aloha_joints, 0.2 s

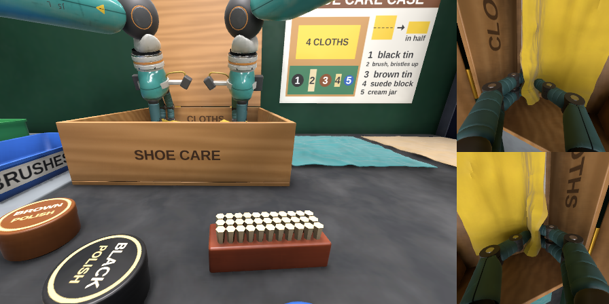R joints 130 40 -97 78 86 -66 69, 662 -29 42, 37 0 -93, 93 -1 37, 4, tips 0 -12 144, 12 9 145, -12 9 145. L joints 110 59 -72 90 -107 77 -122, 663 165 44, 38 0 -93, -93 -1 -38, 4, tips 0 10 144, 12 -10 146, -12 -10 146. Torso joints 330. Base. Head 0 17. Camera 182 0 126, 96 0 -29, 0 -100 0
[1.925, 1.032, -1.257, 1.562, -1.872, 1.346, -2.131, 0.03, 0.000, 0.010, 0.144, 0.012, -0.010, 0.146, -0.012, -0.010, 0.146, 2.268, 0.705, -1.702, 1.359, 1.502, -1.158, 1.203, 0.03, 0.000, -0.012, 0.144, 0.012, 0.009, 0.145, -0.012, 0.009, 0.145, 0.330, 0.000, 0.000, 0.000, 0.000, 0.299]

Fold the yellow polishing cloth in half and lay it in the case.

[1.932, 1.034, -1.254, 1.566, -1.886, 1.341, -2.126, 0.16, 0.000, 0.019, 0.146, 0.012, -0.017, 0.147, -0.012, -0.018, 0.147, 2.274, 0.705, -1.701, 1.358, 1.490, -1.155, 1.207, 0.16, 0.000, -0.019, 0.146, 0.012, 0.019, 0.147, -0.012, 0.019, 0.147, 0.330, 0.000, 0.000, 0.000, 0.002, 0.297]
